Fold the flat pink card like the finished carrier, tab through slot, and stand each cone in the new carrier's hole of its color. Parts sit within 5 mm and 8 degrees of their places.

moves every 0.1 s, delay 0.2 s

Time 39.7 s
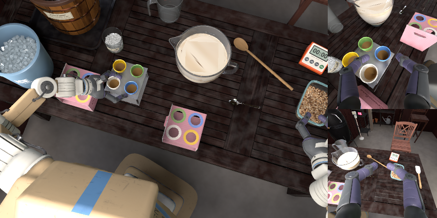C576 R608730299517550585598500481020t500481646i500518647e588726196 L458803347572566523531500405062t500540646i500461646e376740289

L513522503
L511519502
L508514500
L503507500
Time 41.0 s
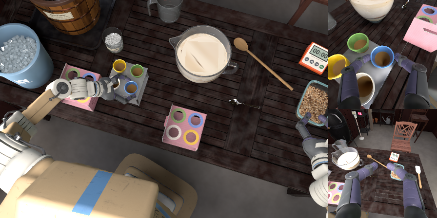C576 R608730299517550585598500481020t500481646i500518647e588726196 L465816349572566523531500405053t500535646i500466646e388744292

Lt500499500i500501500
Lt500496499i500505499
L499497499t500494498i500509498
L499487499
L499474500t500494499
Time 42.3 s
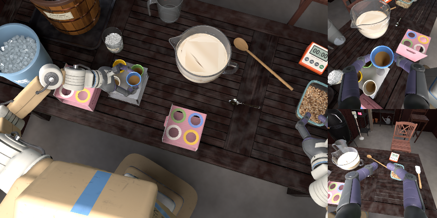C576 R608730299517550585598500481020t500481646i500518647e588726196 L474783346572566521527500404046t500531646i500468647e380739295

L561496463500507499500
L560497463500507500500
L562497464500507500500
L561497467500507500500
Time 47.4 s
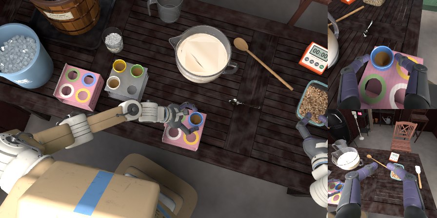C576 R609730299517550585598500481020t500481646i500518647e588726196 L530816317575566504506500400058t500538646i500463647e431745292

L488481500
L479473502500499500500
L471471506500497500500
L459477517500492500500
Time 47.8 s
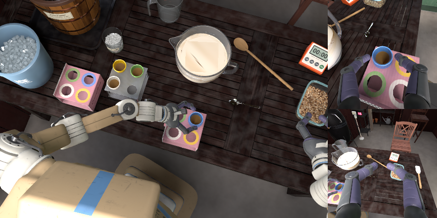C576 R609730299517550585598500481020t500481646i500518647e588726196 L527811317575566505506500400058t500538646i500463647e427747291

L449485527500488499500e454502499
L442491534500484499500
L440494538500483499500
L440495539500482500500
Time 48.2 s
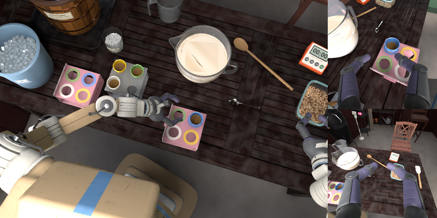C576 R608730299517550585598500481020t500481646i500518647e588726196 L513804323574566512516500401058t500538646i500463647e410749290

L441495539500482500500
L441496539500482500500
L441497539500482500500e469490498
L440500539500482500500
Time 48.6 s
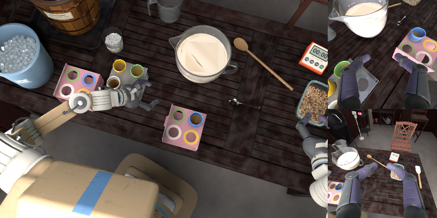C576 R608730299517550585598500481020t500481646i500518647e588726196 L485801341568566532543500410058t500538646i500463647e392747287

L442502538501482500500
L448503534501484500500
L456502529501486500500
L466502522500489500500
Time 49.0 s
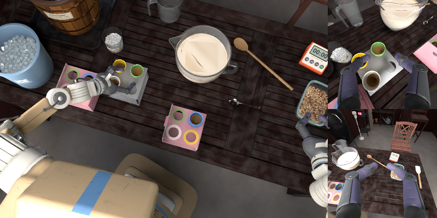C576 R608730299517550585598500481020t500481646i500518647e588726196 L460802358558566548564500423058t500538646i500463647e380743285

L478502514500493500500
L488501507
hold
hold
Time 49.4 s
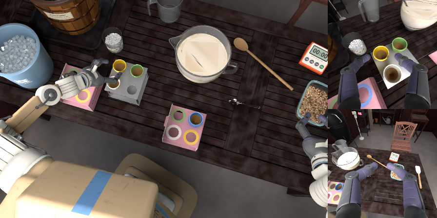C576 R608730299517550585598500481020t500481646i500518647e588726196 L448803366551566555574499432058t500538646i500463647e377742284

hold
hold
hold
L504508503t500502500i500498500
L508518507
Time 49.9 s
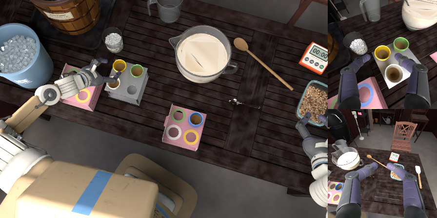C576 R608730299517550585598500481020t500481646i500518647e588726196 L447803366551566556574500433058t500538646i500463647e377742284

L511523510
L510523510
L508518508
L505513506
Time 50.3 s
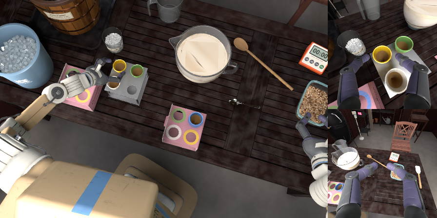C576 R608730299517550585598500481020t500481646i500518647e588726196 L451811370551566556574500432061t500539646i500461647e383744287

L503507502
hold
hold
hold
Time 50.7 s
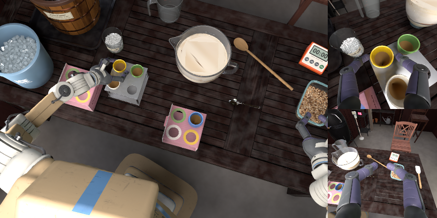C576 R608730299517550585598500481020t500481646i500518647e588726196 L453816372551566556574500432062t500540646i500461647e389745290

Lt500495500i500505500
hold
Lt500495500i500505500
Lt500495500i500505500
Lt500495500i500505500
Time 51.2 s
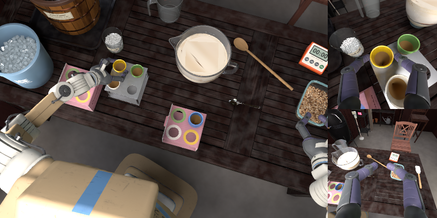C576 R608730299517550585598500481020t500481646i500518647e588726196 L453816372551566556574500432054t500536646i500465647e389745290

Lt500495500i500505500
Lt500499500i500502500
Lt500496499i500508498
Lt500495499i500510498
Lt500493499i500510498
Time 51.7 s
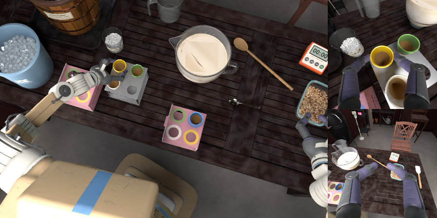C576 R608730299517550585598500481020t500481646i500518647e588726196 L453816372551566556574500433048t500532646i500467647e389745290

L499492499
L499481499e490496501
L499467499e483493501
L500455499e480491502
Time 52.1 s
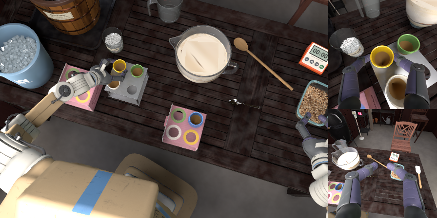C576 R608730299517550585598500481020t500481646i500518647e588726196 L453815372551566556574500433046t500531646i500468647e389745290

L502444499e481489504
L507435495500502500500e483487509
L521444487500506500500e494491512
L540463475500510500500e509500512
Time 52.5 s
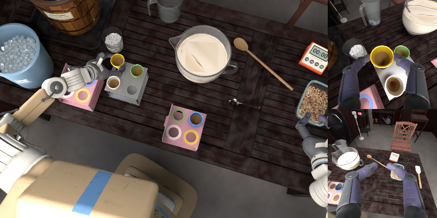C576 R608730299517550585598500481020t500481646i500518647e588726196 L453801372551566556574500433046t500531646i500468647e381742290

L554480466500513500500e521507509
L559490460500515500500
L558495458500516499500
L556498456500517499500
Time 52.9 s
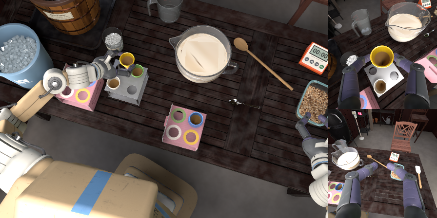C576 R608730299517550585598500481020t500481646i500518647e589726196 L468782363557566549565500424046t500531646i500468647e382741294

L553498453500516500500
L549498451500516500500
L547498447499516499500e529506498
L543498445499516499500e527505497
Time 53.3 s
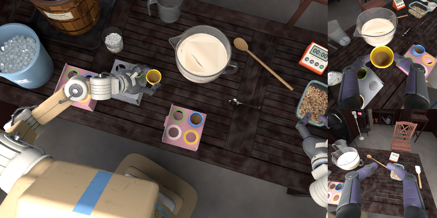C576 R608730299517550585598500481020t500481646i500518647e589726196 L489781348566566537549500413046t500531646i500468647e395745294

L541497442500516500500e528505494
L538497440500516500500e529505492
L535499442500515500500e527504491
L529504448500513499500
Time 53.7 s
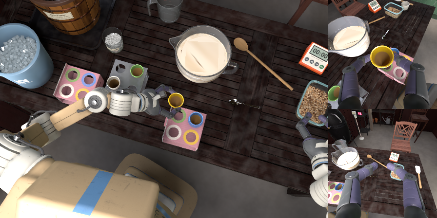C576 R608730299517550585598500481020t500481646i500518647e588726196 L511781323573566519526500403046t500531646i500468647e406748292

L520509463500509499500
L510514478499506500500
L502513491
L499507497
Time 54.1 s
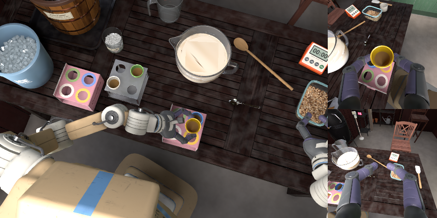C576 R609730299517550585598500481020t500481646i500518647e588726196 L524782303575566507509501400046t500531646i500468647e415750287

hold
hold
hold
hold
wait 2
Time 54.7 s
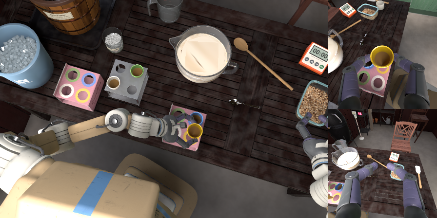C576 R608730299517550585598500481020t500481646i500518647e588726196 L526786299575566504506500400046t500531646i500468647e416750286

L498499501
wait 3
L498511499
L498524499
L498537500
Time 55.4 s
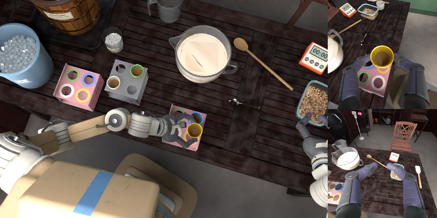C576 R609730299517550585598500481020t500481646i500518647e588726196 L526786300575566504506500400046t500531646i500468647e416750286

L498544500
L498541499
L497535499e507500499
L497526500
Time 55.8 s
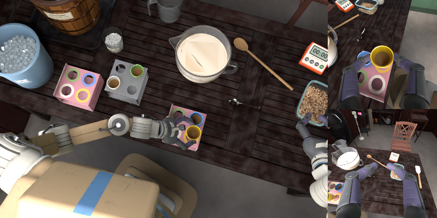C576 R608730299517550585598500481020t500481646i500518647e588725196 L526800300575566504505500400046t500531646i500468647e416751284

L498519501
L499514500
L499510499
L498506499
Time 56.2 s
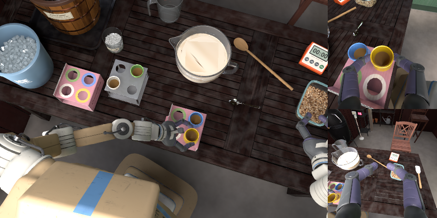C576 R608730299517550585598500481020t500481646i500518647e588726196 L525813300575566504506500400046t500531646i500468647e419751284

hold
hold
hold
Lt500497499i500505499
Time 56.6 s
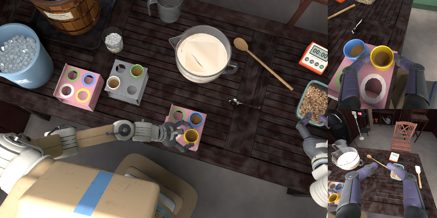C576 R609730299517550585598500481020t500481646i500518647e588726196 L525816300575566504506500400046t500531646i500468647e420751283

Lt500499500i500501500
Lt500502500i500498500
Lt500504500i500496500
Lt500507500i500494500
Lt500505500i500496500
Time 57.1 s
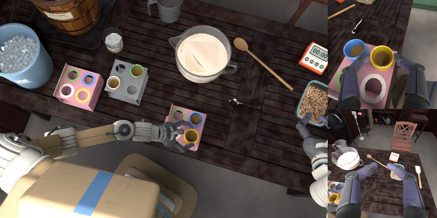C576 R609730299517550585598500481020t500481646i500518647e588726196 L525816300575566504506500400049t500533646i500467647e420751283

Li500498500
hold
L496494500
L492486499
L486479501
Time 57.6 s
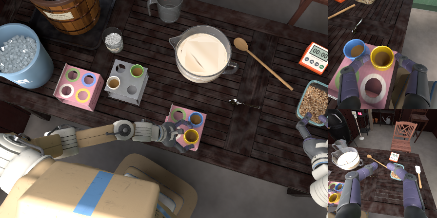C576 R608730299517550585598500481020t500481646i500518647e588726196 L525816300575566504506500400058t500538646i500463647e420751283

L481473503500499499500t500499500
L473474513500496499500
L465480526500492500500e467497508
L460488539500489500500
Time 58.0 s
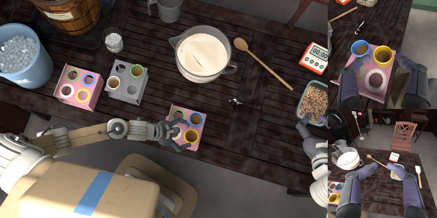C576 R608730299517550585598500481020t500481646i500518647e588726196 L520809300575566505506500400058t500538646i500463647e413751283

L457494547500487500500
L456497551500486500500
L456498551500486500500
L457497551501486499500
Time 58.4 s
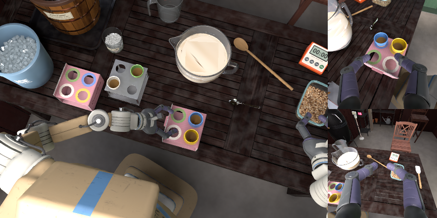C576 R608730299517550585598500481020t500481646i500518647e589726196 L507803312574566513518500402058t500537646i500463647e399749286

L456496551501485500500e478489510
L457496550500485500500
L457497551500485500500
L461500546500487500500
